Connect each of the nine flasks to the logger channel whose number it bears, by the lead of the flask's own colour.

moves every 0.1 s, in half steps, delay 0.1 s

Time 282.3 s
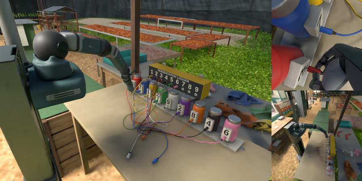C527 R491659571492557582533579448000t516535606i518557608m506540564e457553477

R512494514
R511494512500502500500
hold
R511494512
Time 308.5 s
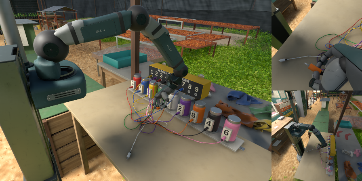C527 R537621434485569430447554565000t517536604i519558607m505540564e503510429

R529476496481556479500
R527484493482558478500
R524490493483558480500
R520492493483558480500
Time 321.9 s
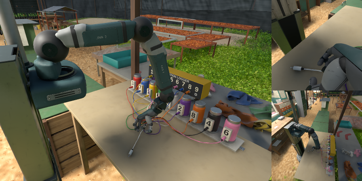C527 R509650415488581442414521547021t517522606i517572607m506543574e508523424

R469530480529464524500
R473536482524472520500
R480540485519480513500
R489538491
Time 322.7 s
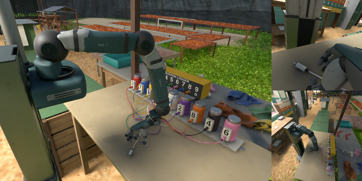C527 R503663411487589457404499528021t517522606i517572607m506543574e509534421

R482506468500510500500t501505500i501495500
R468516442500520500500
R474526452500516500500i500495500
R488532479t500502500i500495500
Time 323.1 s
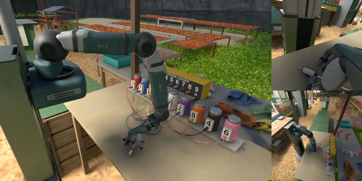C527 R498665403483589458407499536015t517526606i518568607m506543574e511535415

R496530498500502500500i500495500
R500524503t500502500i501495500
R500514500t500503500i500495500
Rt500504500i500495500
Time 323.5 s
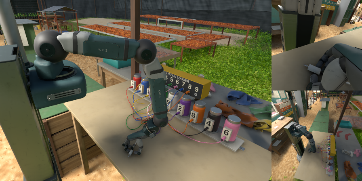C527 R497671402482589458407499538010t518528606i518562608m506543574e511541413

Rt500504500i500495500
Ri501495500
Rt500504500i501497500
Rt500503499i501496498m500500499
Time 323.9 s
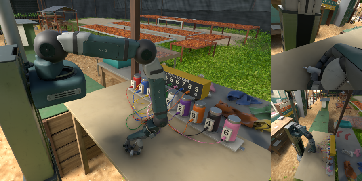C527 R497671402482589458407499538004t518532606i519557608m506543574e511541413

Rt501511494i502489493m500500497
Rt502519489i504482487
Rt502520488i504481486m500500497
Rt502518490i504483489m500500497
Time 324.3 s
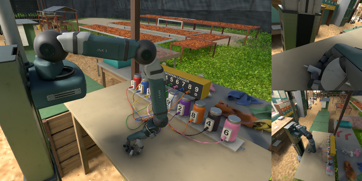C527 R497671402482589458407499538001t519534606i519556607m506543572e511541413

Rt501514493i503486493m500500497
Rt500510495i502490495m500500497
Rt500509495i502490495m499497495
Rt500509495
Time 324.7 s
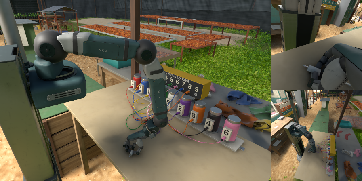C527 R497671402482589458407499538001t519534606i519556607m506543567e511541413

hold
hold
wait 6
R500486500
R501468502497502500500
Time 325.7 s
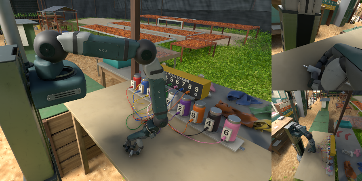C527 R497671402482589458407499538000t519534606i519557608m506540564e511540413

R510448507492506496500
R521434512484512492500
R537422518475524486500
R551412520467534482500
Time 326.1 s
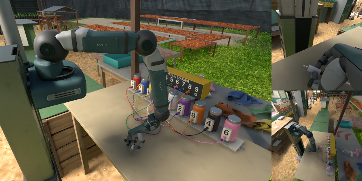C527 R501658404484586452411507544000t519534606i519557608m506540564e510526415

R559404522465542478500
R563400524464546477500
R562400522465550478500
R560404519467552477500
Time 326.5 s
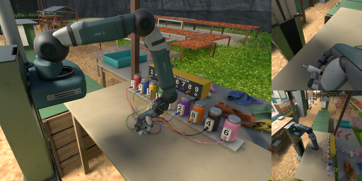C527 R514637408479575437432536564000t519534606i519557608m506540564e507508416

R559420514469554478500
R554440511471556479500
R546458506473558480500
R544472503475558479500
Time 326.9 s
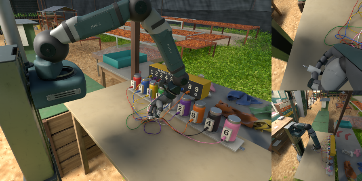C527 R525620411463564433470560574000t519534606i519557608m506540564e504500414

R539482499476560480500
R533490498477560482500
R532494500479560481500
R530492501481560479500
